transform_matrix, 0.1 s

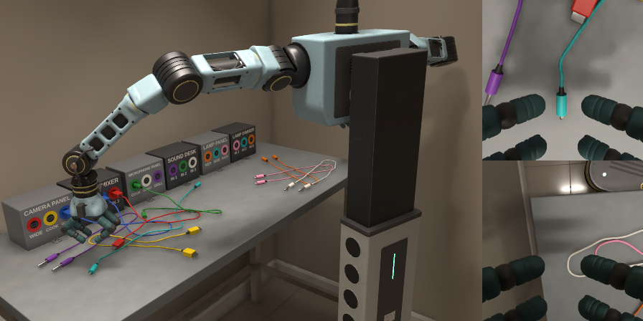R 332 -311 141, 0 0 -100, -26 97 0, 24, tips 19 -20 109, 19 20 109, -19 20 109, -19 -20 109. L 175 723 70, 0 0 -100, -61 -80 0, 24, tips 19 20 109, 19 -20 109, -19 -20 109, -19 20 109. Base. Camera -919 946 641, 81 -49 -33, -53 -85 -4
right matrix: -0.966 -0.257 -0.001 0.332 -0.257 0.966 0.001 -0.311 0.001 0.001 -1.000 0.141; gripper: 0.024; thumb: 0.019 -0.020 0.109; index: 0.019 0.020 0.109; middle: -0.019 0.020 0.109; ring: -0.019 -0.020 0.109
left matrix: 0.796 -0.606 0.003 0.175 -0.606 -0.796 -0.001 0.723 0.003 -0.001 -1.000 0.070; gripper: 0.024; thumb: 0.019 0.020 0.109; index: 0.019 -0.020 0.109; middle: -0.019 -0.020 0.109; ring: -0.019 0.020 0.109
base: 0.000 0.000 0.000

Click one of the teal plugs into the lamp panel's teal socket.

left matrix: 0.792 -0.610 0.002 0.175 -0.610 -0.792 0.001 0.722 0.000 -0.002 -1.000 0.022; thumb: 0.019 0.021 0.109
